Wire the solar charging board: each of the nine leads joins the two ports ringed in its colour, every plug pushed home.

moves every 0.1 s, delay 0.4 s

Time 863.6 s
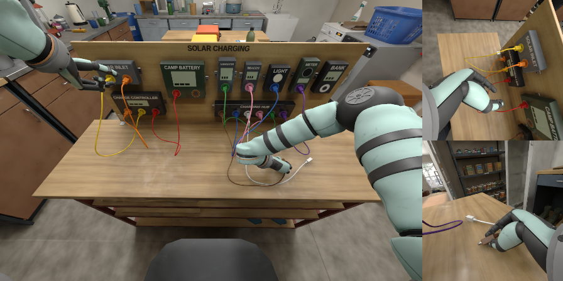C550 R572625323559561552566501425000t501532602i515541605m506538553e575546304 L433547338554545571564423500010t513477604i513444605m505464562e376518254 E500542

Rt503492500i498508499
Rt501498500i499501500
R500498499
hold
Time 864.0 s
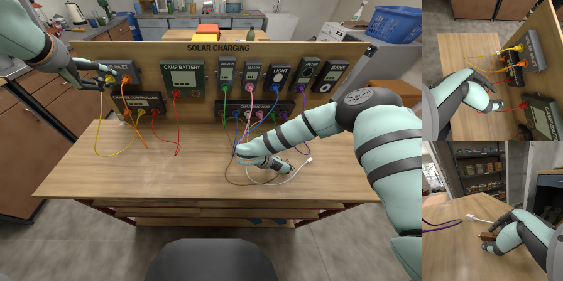C550 R572626322559562552566500425019t511517604i514562606m506537560e575546303 L433547337554546570564424500010t513477604i513444605m505464562e376518253 E500542

hold
L501499499
R500498499
R497493495
R492488491
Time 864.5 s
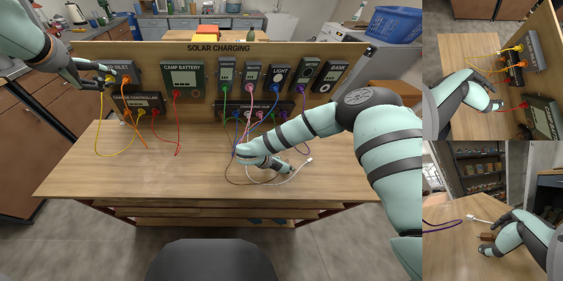C550 R572625322559561552566500425026t513513604i512566605m506537562e575546303 L433546337554545571564423500010t513477604i513444605m505464562e376518253 E500542

R488483488
R485480486
R484478485
R485479486
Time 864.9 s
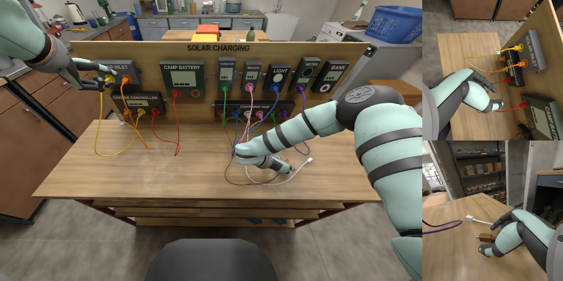C550 R570623321559561552566500425026t513513604i512565605m506537562e574544303 L433547337554545570564424500010t513477604i513444605m505464562e376518253 E500542

R490485490
R495491494
hold
hold
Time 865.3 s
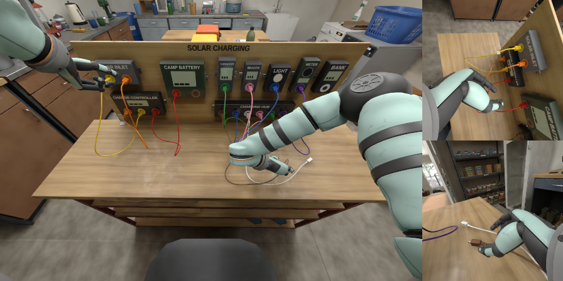C550 R564614315559561552566500425026t513513604i512565605m506537562e571538303 L433547337554545571564423500010t513477604i513444605m505464562e376518253 E500542

R501499499
hold
Rt500503500i501497500
R504498496500496500500t500505500i501495500
R508497494500491500500i500495500e508498498
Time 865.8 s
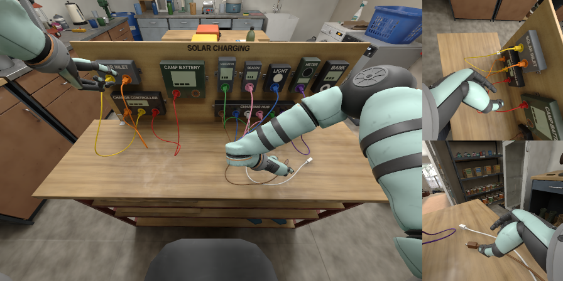C550 R562612313559561552566500425026t513513604i512565605m506537562e570537303 L433547337554545570564424500010t513477604i513444605m505464562e376518253 E500542

R508500494500489500500t500504500i500495500
R507503494500490500500t500504500i500495500
R505502496i500495500
R503501498t500503500
R501500499500500500500t500503500
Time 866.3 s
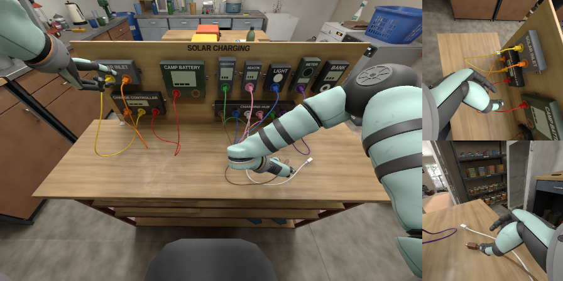C550 R564612312555561557572500431020t513517604i513561605m506537562e572536303 L433547337555545570564423500010t513477604i513444605m505464562e376518253 E500542

Ri500496499
Rt500511498i501488497m500500498
Rt499501500i500498500m499500500
R502501501t500509498i501493498m500500499
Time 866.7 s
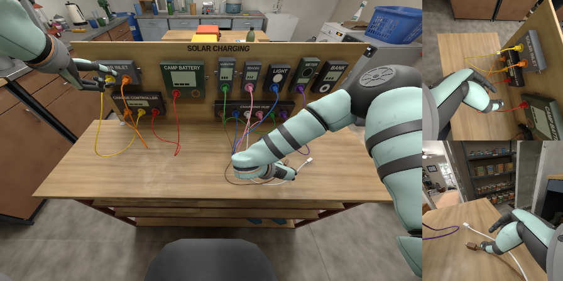C550 R565613311551561561577500436014t513520604i513556605m506537562e573536303 L433547338554545570564423500010t513477604i513444605m505464562e376518253 E500542

R510510511t499497501i499507502m500500501
R519519520t500497501
R520521521
R515519517i500503500
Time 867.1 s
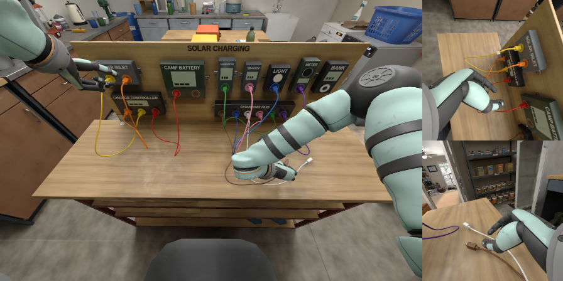C550 R565613311551561561577500436004t513526603i514549604m505537561e573536303 L433547338554545570564423500010t513477604i513444605m505464562e376518253 E500542

R510517510
R506514505
R503507501
R501501499
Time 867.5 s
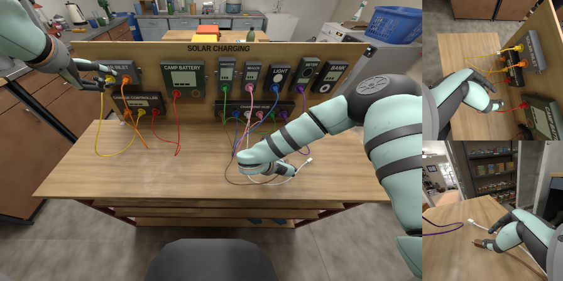C550 R572621319551561560576500436010t513524604i513555606m505537562e576542303 L433547338554545570564424500010t513477604i513444605m505464562e376518253 E500542

hold
hold
Rt500506500i500496500
hold
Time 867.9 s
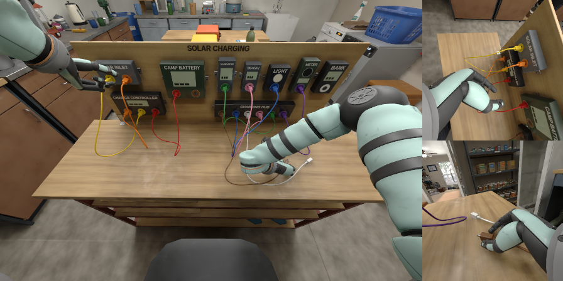C550 R574626322551561560577500436010t513523605i513555605m505537562e576545303 L433547337554545571564424500010t513477604i513444605m505464562e376518253 E500542

Rt500506500i500496500
Rt500505500i500495500
Rt500505500
Rt500504499i500496499
Rt501514495i502487495m500500498
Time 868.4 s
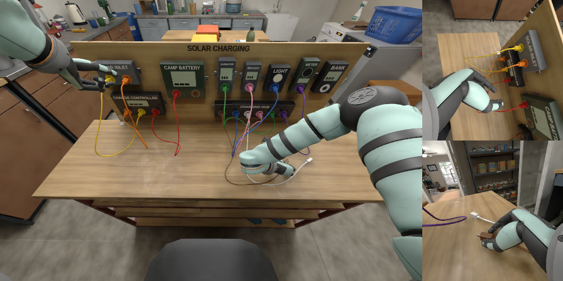C550 R574626322551561561577500436005t513527605i513552605m505537562e576545303 L433547337554545570564424500010t513477604i513444605m505464562e376518253 E500542

Rt502523489i504478489m500500497
R498495497t503526487i505476487
R494489492t503526487i505475487m500500497
R490483486m500500497
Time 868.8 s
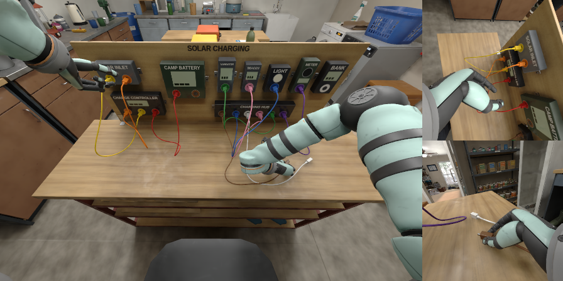C550 R574626322551561561577500436001t513530605i513550605m505537562e576545303 L433547338554545571564423500010t513477604i513444605m505464562e376518253 E500542

R486478481t504525488
R486471481i505475488m500500497
R490463486
R494458491
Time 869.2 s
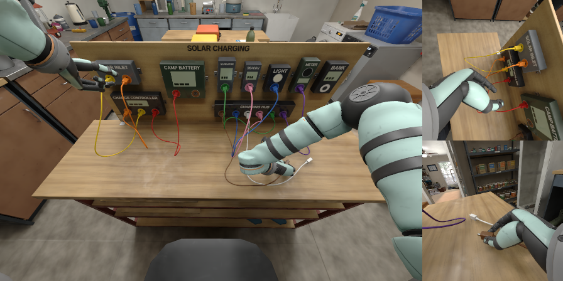C550 R571622319550561561577500436000t512531604i513549605m506537558e575542303 L433547337554545570564424500010t513477604i513444605m505464562e376518253 E500542

R496457494m500500498
R498466496e504476492
R499483498 Le501500502
Rm500501498
